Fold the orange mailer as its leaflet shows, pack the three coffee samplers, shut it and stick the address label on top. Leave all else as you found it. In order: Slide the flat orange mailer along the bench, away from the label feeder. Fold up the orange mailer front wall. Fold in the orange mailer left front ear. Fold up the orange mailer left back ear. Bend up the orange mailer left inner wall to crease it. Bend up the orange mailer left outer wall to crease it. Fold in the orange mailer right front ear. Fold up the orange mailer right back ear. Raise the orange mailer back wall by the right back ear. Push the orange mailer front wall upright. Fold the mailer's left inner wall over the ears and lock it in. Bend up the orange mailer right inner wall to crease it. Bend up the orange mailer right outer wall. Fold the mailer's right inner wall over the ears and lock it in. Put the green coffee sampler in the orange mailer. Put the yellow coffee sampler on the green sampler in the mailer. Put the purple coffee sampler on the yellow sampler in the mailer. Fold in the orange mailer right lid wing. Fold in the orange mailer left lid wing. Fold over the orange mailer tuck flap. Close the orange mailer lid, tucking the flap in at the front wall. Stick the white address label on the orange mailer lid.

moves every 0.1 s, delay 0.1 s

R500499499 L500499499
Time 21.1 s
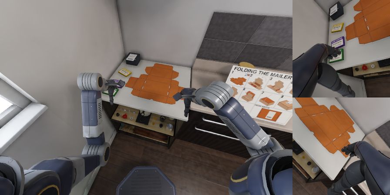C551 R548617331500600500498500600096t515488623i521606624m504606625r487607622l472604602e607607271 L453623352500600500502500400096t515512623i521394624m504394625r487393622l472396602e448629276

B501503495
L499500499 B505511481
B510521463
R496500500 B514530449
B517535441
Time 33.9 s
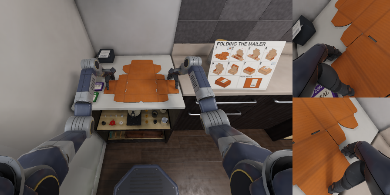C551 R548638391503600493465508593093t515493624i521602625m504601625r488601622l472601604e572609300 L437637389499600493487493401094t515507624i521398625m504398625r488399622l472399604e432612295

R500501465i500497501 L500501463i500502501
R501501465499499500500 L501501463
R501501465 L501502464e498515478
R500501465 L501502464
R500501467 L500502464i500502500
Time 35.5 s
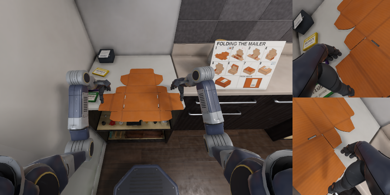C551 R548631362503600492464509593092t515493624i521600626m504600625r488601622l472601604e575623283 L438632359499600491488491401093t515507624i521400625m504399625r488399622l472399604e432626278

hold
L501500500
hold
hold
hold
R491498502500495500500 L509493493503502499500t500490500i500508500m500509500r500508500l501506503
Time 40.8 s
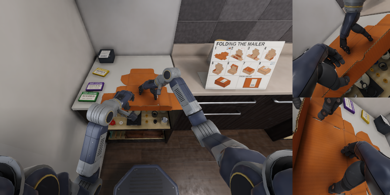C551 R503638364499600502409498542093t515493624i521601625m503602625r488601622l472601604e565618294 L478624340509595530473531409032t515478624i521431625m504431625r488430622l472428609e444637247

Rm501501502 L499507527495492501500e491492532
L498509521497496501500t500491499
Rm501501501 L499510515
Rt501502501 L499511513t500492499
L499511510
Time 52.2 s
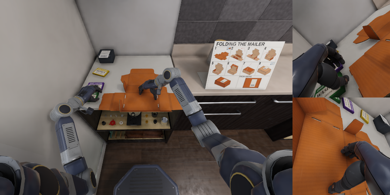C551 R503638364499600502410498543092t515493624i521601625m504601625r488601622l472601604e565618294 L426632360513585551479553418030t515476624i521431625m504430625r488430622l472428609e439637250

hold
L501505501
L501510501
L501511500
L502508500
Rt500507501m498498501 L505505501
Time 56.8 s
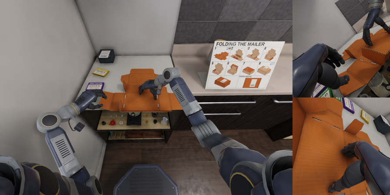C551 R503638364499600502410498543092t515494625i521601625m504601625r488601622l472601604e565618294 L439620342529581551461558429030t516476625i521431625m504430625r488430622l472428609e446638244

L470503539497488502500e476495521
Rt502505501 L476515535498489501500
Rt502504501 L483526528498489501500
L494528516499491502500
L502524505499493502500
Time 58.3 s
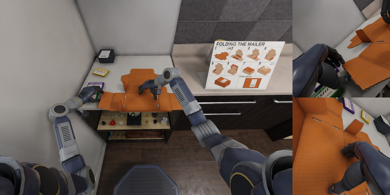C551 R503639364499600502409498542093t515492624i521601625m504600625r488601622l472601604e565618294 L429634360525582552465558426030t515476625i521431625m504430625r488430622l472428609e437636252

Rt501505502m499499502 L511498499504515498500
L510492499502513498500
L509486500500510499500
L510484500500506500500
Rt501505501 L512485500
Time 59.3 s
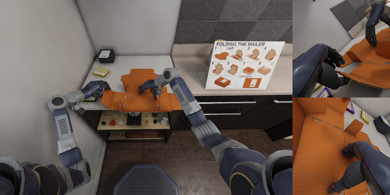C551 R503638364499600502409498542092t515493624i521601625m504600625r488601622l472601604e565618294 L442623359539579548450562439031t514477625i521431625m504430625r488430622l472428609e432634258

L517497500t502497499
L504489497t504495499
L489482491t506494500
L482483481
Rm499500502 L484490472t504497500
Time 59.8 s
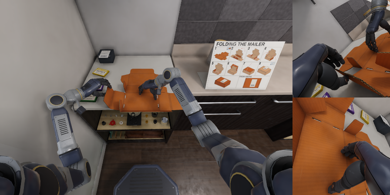C551 R503638364498600502409498542092t515493624i521601625m504600625r488601622l472601604e565618294 L443617356539579548450562439030t515475624i521431625m504430625r488430622l472428609e432634258

L493498462
Rm499501502 L504504457
L516512461499500500500
L522520470t499501500
L521532486t498502500
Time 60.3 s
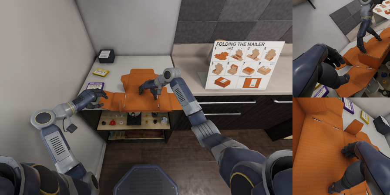C551 R503638364498600502409497542092t515493624i521601625m504600626r488601622l472601604e565618294 L445619336539579548450562439028t518473624i521431625m504430625r488430622l472428609e442637247

Rm500501501 L516540499
L509536503
L503525503t499501500
Rt501503501 L500513502
Rm499500501
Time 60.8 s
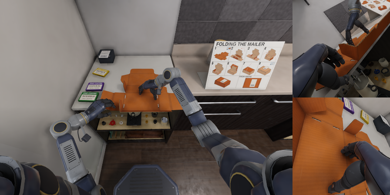C551 R503638364498600502410498543092t515494625i521601625m504601626r488601622l472601604e565618294 L450635334539579548450562439030t515475624i521431625m504430625r488430622l472428609e453637236

Rt500503500
L500500500
R501514498m499501500
hold
L501503502t500509500i500491500m500491500r500491500l500492500
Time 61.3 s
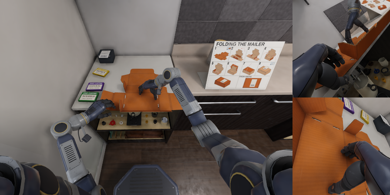C551 R503638364499600502410498543093t515493624i521601625m504600625r488601622l472601604e564618294 L450636334539579548450562439030t515476624i521431625m504430625r488430622l472428609e453637236

L502507505t500510500i500490500m500490500r500490500l500490500
R502513498m499501502 L503509507l500492500
Rt501504501 L503509507
L502507511
Rm500500502 L501502519
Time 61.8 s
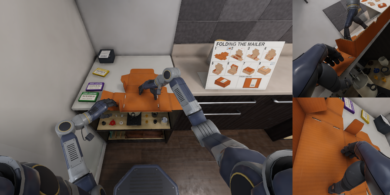C551 R503638364499600502409498542093t515493624i521601625m504601625r488601622l472601604e564618294 L452640337539579547450562439050t515485624i521421625m504421625r488420622l472418609e453637236

L501497519
L502492510
Rt501505502 L501487503
L501484501
Rt501506502 L502483502
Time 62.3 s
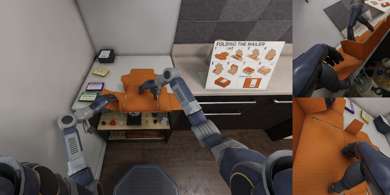C551 R503638364499600502410498543092t515493625i521601625m504601625r488601622l472601604e565618294 L452635343539579547450562439051t515486624i521421625m504421625r488420622l472418609e448638241

L505481503
L508481504
Rm499500502 L510482504t500497500
Rt500504501 L512484504
L513486503t500495501
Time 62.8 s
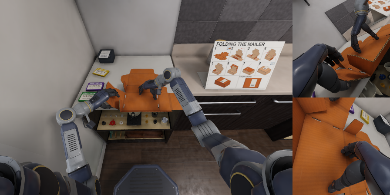C551 R503638364499600502410498543091t515494625i521601625m504601625r488601622l472601604e565618294 L456626345539579548450562439053t515489624i521421625m504421625r488420622l472418609e445638244

Rt500503500 L506486502
L491485501t500495500i500501500m500501500r500503500l500503500
Rt500502500m499500501 L482485500t501491499i500504500m500502500r500506500l500501500e486499511
L480485500t502485498i500508499m500504499e485498510
L489489500t502486498l500501500e490498507
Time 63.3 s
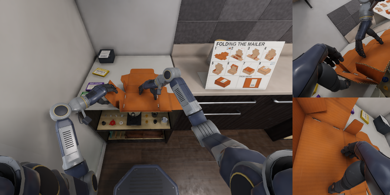C551 R503638364498600502410498542092t515493624i521601625m504600626r488601622l472601604e565618294 L453617345539579548450562439047t514485624i521423625m504422625r488424622l473419609e441637248

L504494501t501494499i500502499m500501499l500501500
R502514498 L505499501t501509501i500493501m500497501r500494500l500499500
L491501500t501510501r500493500
L477502501t502510501r500493499
L471501502m500499500r500499500
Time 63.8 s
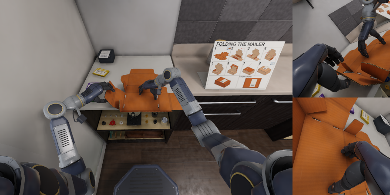C551 R503638364499600502410498542092t515493624i521601625m504600625r488601622l472601604e564618294 L449615345539579548450562439050t515487625i521421626m504421626r488419622l473419609e438637250

R502504498 L476490503
R502486498 L487471504t500498500r500502500
R501477499m500499501 L496469503t500496500
R500482498t500499500m501499500 L501483499
Rt500498500m501500499
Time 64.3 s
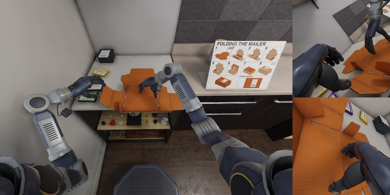C551 R504632363500600500409500543090t515496625i521601625m503601627r488601622l472601604e565616295 L441606346539579547450561439051t515487625i521421626m504421625r488420621l473419609e429633256

hold
Rm500500499 L500500500
L500500500
hold
R501500499 L500499498
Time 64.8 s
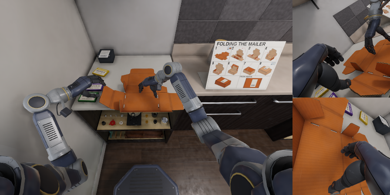C551 R504632362500600500410500543092t515494625i521601625m504600625r488601622l472601604e565615296 L441606346539579547450561439050t515486625i521421626m504421625r488420621l473419609e429633257

hold
hold
hold
R505490497501504501500t500506500i500489501m500492500r500492500l501494503 L511502503498502503500t500508500i500492500m500492500r500492500l500491500
R510478493502509502500t500510500i500486501m500488500r500488500l501491504 L523504507495504506500t500516500i500483500m500483500r500484500l500487498
R515467490503513502500t500509499i500487500m500488500r500488500l500490504 L536505508493507509500t500519500i500483500m500480500r500481500l500486496
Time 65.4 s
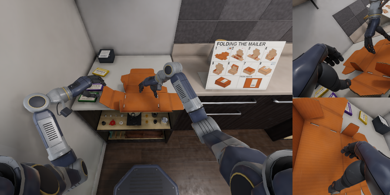C551 R505630362500600500411500545088t515495625i521598625m504599625r488599622l472600605e565615296 L443606347538580546448560439053t515487625i521419626m504419625r488418621l472416610e429633258

R519461487504517502500t500508499i500490500m500488500r500488500l500489502 L545506506491509511500i500487499r500487500l500491496
R525466481504518503500t500510500i500489500m500488500r500488500l500489501 L548506504491509512500l500494497
R530476474504518503500t500512500i500488500m500488500r500488500l500487500 L548507503491509513500
R534485469504517503500t500511500i500488500m500488500r500488500l500488500 L548509503491509512500
R534492466503517503500t500510500i500494500m500495500r500495500l500495500 L545513504491509512500e499483532
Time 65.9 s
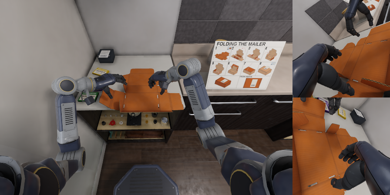C551 R516613354496600509429491570051t515512625i521577626m504578625r488578622l472581609e569620290 L465610350526593526428537440092t515506625i521400625m504399626r488400622l473403606e425628271

R529501463503518503500t500509500i500496500m500495500r500495500l500496500 L536524504491510512500
R522509461503518503500t501507499i500494499m500497499 L525536503490510512500
R513517459503517503500t500501500i500498500m500497500 L517543503490509512500
R505524461503517502500t500507498i500496499m500498499l500499500 L511543503492508511500
R502531472504518502500t501518496i500492498m500495499 L505534501496505506500
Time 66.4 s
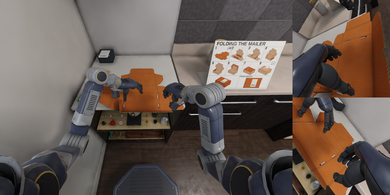C551 R530615334493598518457481588029t515524624i521567625m504569625r488570622l472572609e566633265 L482626351505600504413507451092t515506625i521400625m504399625r488399622l473403606e427621283

R501535486504517502500t500500501i500502500m500501500 L501522499
R500531500502510501500t500494502m500502501 L500514498500500500500
R500525510t499490502 L500510500500500500500
R501518512 L500509500
R500512508 L499510500
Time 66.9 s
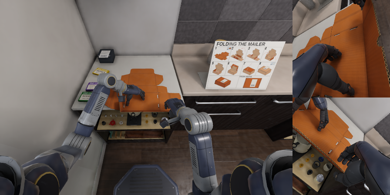C551 R531631330495597524479476595028t515526625i521569625m504569625r488570622l472572609e552637235 L484638352501600501411501455092t515506625i521400625m504400625r488399622l473402606e429623283

R500505504 L499512499t499500500l499497499
R500501502 L499514499
hold
Lt499498500m499498502
Lm499497502
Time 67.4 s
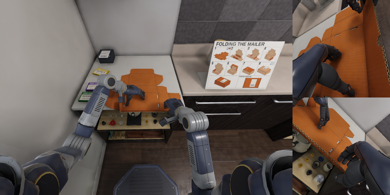C551 R531634332495597524479476595030t515524624i521569625m504570625r488570622l472572609e551637236 L484638353501600502411502455093t515508624i521400625m505401624r488399622l472400605e428623283

hold
Lt499497500m498497502
Lt499496500
Lm498496502
R499501502
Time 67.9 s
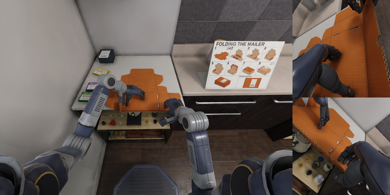C551 R531634332495597524479476595030t515524624i521569625m504570625r488570622l472572609e552637236 L484638353501600502411502455093t515509623i521400625m504401625r488399622l472400604e428623283

Lt499495501
Lm498496502
hold
Lt499495502
R501496506
R501490515 L500515501
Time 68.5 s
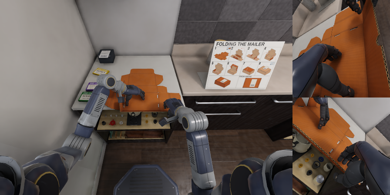C551 R531634333495597524479476595030t515524624i521569625m504570625r488570622l472572609e552637236 L484638353502600502411503455093t515508624i521400625m504400625r488399622l472400604e428623282

R500487521 Lt500495501m498495501
R498487522
R494488520 Lt499494501
R489489517e516495532 Lm498494501
R484490513
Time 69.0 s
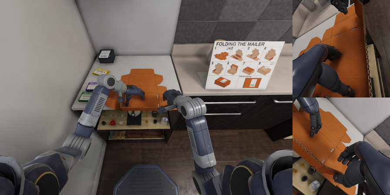C551 R529627343495597524479476595032t514522625i521569625m504570625r488570622l472572609e560637253 L484638353502600502411503455093t515508624i521400625m504401625r488399622l472400604e428623283

R481492509t501503500 Lt499493502m498493501
R478494505t502504500
R477497501 Lt499492502
R477500498t503504499 Lm498492501
R478503495t504503499
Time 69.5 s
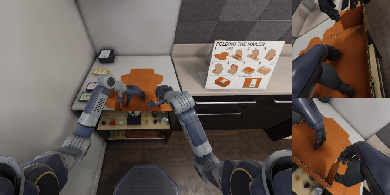C551 R518624345495597524478476595030t513524625i521569625m504570625r488570622l472572609e563634266 L484638353502600502411503455092t515508624i521400625m504401625r488399622l472400604e428623282

R480507492
R483510490t503500500
R487511489 Lt499492501m497492501
R491511490t501498501
R495499497 Lm497491500
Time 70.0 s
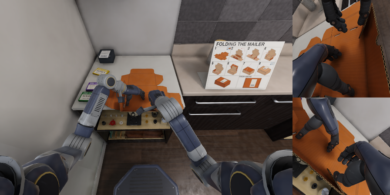C551 R509628340495597524479476595027t516527624i521569625m504570625r488570622l472572609e561635264 L484638353502600502411503455092t515507624i521400625m504400625r488399622l472400604e429623283

R498480508t500497501 Lt499492501
R500469511 L500515501
R501469507
R507478513501501501500t499499500
R517490529502503501500e508492514
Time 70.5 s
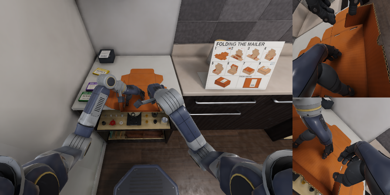C551 R508616342495597524479475594030t516524625i521569625m504570625r488570622l472572609e561630276 L484638353501600502411502455092t515507624i521400625m504400625r488399622l472400604e429623283

R526499541503505500500e512494508
R529504544504505500500t499500500
R531507542504505501500
R532510540505505501500
R532513539505505501500 Lm496492501
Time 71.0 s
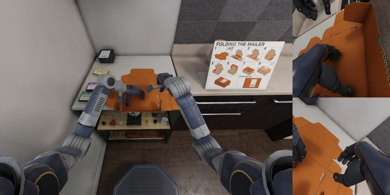C551 R522616364497595530487469594031t515524625i521569625m504570625r488570622l472572609e566628280 L484638353501600502411502455092t515507624i521400625m504399625r488399622l472400604e429623283

R533514539505505500500
R530520537505505500500
R524529534505505501500 Lt499492502
R517532527504504500500
R510527518503504500500
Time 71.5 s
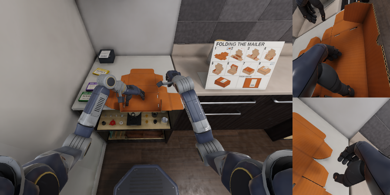C551 R538627383499592538496462592031t515524625i521569625m504570625r488570622l472572609e568628278 L484638353502600502411502455092t515507624i521400625m504400625r488399622l472400604e428623283

R505518510
R501509504
hold
Lm497491500
Lt498492502
hold
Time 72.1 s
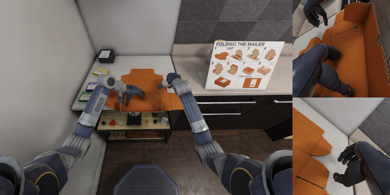C551 R539633387500592540499460591031t515524625i521569625m504570625r488570622l472572609e567629277 L484638353502600502411502455092t515507624i521400625m504400625r488399622l472400604e428623283

hold
R501502502
Lt499493501
hold
R500501501 Lm496491500
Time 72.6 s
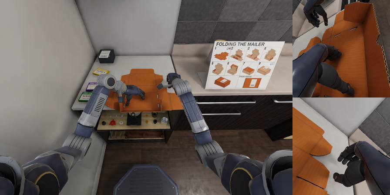C551 R540633387500591540499460591031t515524625i521569625m504570625r488570622l472572609e567629277 L484638353502600502411502455091t515506625i521400625m504400625r488399622l472400604e429623283

hold
R500502501 Lt499492500m497491500
R500506501
R500510501 L500514501t499492501m498493501
R499511501
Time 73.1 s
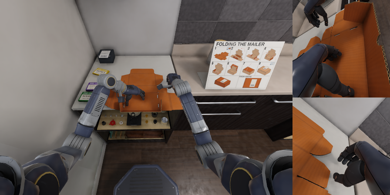C551 R540635387500592540499460592031t515524625i521569625m504570625r488570622l472572609e567629276 L484638353501600502411502455094t515507623i521400625m503398625r488399622l472400604e429623283

R498509501
R495505501 Lm498494501
R491505501
R490504501500500500500t502499500 Lm498495501
R491502501t503498500 Lt498491502
